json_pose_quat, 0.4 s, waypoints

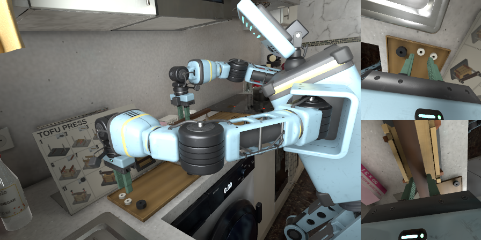R 550 72 168, -1 -1 -100, -95 32 1, 30. L 563 485 70, -1 0 -100, 98 -21 -1, 34. Base. Camera 70 908 459, 49 -82 -29, -87 -48 -11
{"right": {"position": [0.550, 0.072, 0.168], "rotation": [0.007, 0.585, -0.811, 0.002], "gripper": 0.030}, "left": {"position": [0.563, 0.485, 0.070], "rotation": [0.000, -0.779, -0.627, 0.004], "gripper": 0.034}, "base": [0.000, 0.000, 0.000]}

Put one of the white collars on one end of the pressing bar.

{"right": {"position": [0.550, 0.072, 0.151], "rotation": [0.004, 0.585, -0.811, 0.000], "gripper": 0.001}}
